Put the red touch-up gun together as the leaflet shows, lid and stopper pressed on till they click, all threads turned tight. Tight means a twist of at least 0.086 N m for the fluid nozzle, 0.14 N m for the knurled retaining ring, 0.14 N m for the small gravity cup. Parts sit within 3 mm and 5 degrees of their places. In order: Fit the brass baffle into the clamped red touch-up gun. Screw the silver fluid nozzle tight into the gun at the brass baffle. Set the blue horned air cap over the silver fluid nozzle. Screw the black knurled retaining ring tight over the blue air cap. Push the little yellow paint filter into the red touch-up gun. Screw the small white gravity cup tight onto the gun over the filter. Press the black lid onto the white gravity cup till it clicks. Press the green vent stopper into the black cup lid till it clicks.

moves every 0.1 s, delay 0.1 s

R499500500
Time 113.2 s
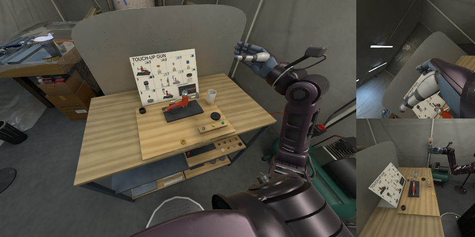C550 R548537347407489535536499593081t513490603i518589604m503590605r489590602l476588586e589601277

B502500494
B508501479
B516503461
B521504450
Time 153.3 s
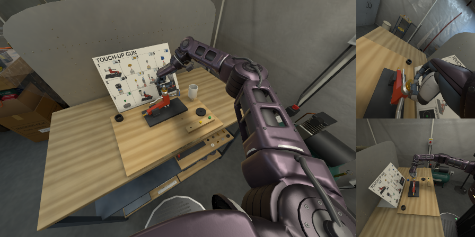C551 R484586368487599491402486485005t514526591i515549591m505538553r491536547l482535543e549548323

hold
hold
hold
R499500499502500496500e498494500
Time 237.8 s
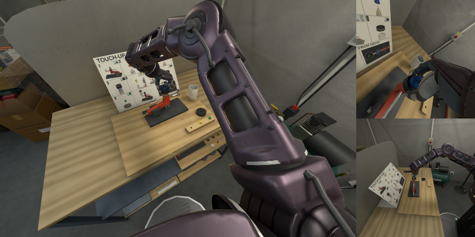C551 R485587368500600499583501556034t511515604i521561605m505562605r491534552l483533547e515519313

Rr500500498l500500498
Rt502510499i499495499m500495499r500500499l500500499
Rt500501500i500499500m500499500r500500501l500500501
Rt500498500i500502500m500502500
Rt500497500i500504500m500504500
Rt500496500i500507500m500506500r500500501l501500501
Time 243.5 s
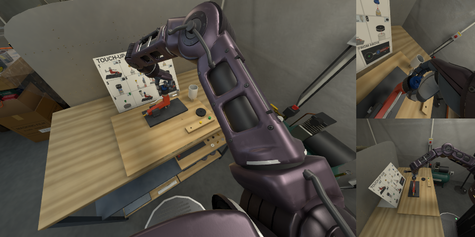C551 R485587368500600499582500557037t509513604i521562605m505563605r492534551l483533546e515520313

Rt500496500i500505500m500505500l500500501
hold
Rt501498500i500504500r500500501
Rt502500500r500500502l500500501
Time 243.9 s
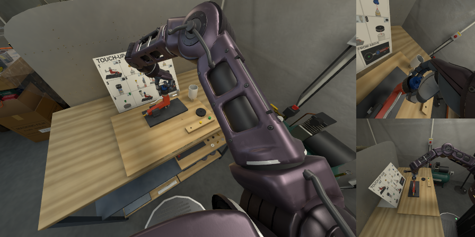C551 R485587368500600499583500556044t509510604i520567605m505567605r492533552l482533547e515520313

R499499498500498500500t503500500m500501500r500500503
R500499498500483500500l500500502
R500500499500464500500e534489504
R500499499500453500500r499500501e548492507
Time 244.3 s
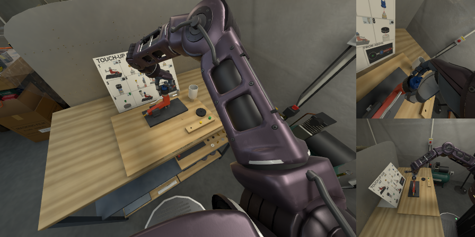C551 R485587368500600499568500574045t512510604i521568605m505568605r492533555l482533549e521517314

R500499499500451500500t501505500i499495500m500495500l500500501e553501509
R499499499500463500500l500500501e542506507
R499500499500479500500t500505500i500495500m500495500
R498499499500492501500t500499500i500495500m500495500
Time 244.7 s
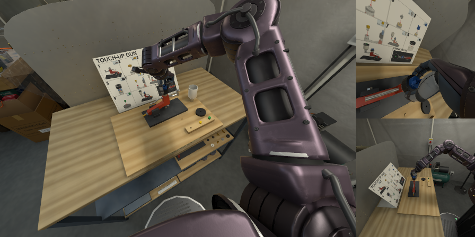C551 R485587368501600499522500597038t513513604i520564605m505563605r491533555l482533550e536518317

R499499499500500501500i500495500m500495500
R500499499500519500500t500503500i500499500m500499500
R500500498500539500500t501515498i499495499m500496498r500501499l500500499
R499500498500552499500t502525495i499492498m500492497r500500497l500500498e452508498
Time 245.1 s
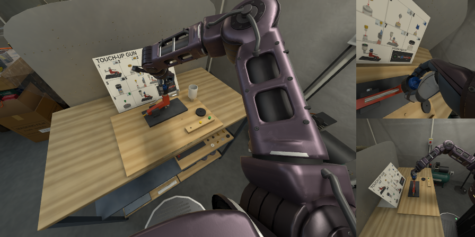C551 R485587368500600499552501585035t511514604i520561605m505561605r491534555l482533549e531519317

R499501498500553499500t504528493i499489497m500490496l501500498e440501488
R499499499501537500500t507527493i499487497m500488497r500500498l501501498e452498487
R498498500501517500500i498487497r500500498l501501498
R499498500t514524494i497486497m499487496r500500498
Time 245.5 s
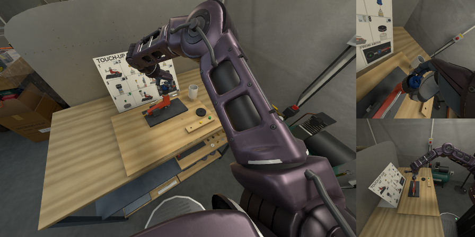C550 R485587368500600499582501557031t504517603i521561605m506561605r491534552l482534547e515519313

Rr500500498l500500498
Rt516525493r500500498l500500498
Rt509515498i498492499m500493498r500500499l500500499
Rt500502500i500499500m501500500r500500501l500500501
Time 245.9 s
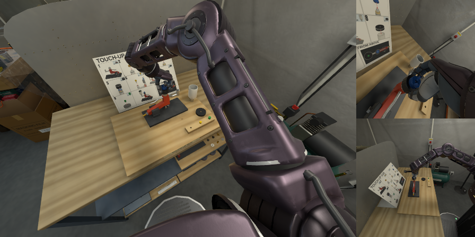C551 R485587368500600499582501557032t506516604i521561606m505560605r492534550l482534545e514519313

Rt499498500i500502500m501502500
Rt499496500i500504500m500504500
Rt502493500i500508500m500508500r500500501l501500501
Rt506494500i499507499m500508499r500500502l500500501
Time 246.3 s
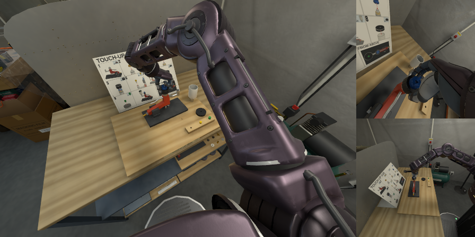C551 R485587368500600499583500556041t505512604i521565606m505565605r492534551l482534546e514519313

Rt506497501i499504500m500505500r500501503l500500501
Rt505500501i499501500m500501500l500500501
R500499499500490500500t503501500r500500502l500500501
R500500499500468500500t502501500l500500501e531489504
